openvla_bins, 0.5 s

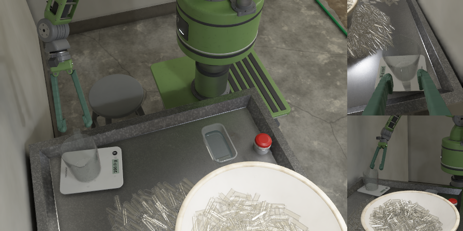R -337 28 1300, 16 96 24, -97 19 -14, 62. Camera 1226, -1 -60 -80

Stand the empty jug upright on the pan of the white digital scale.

124 80 95 128 127 128 172
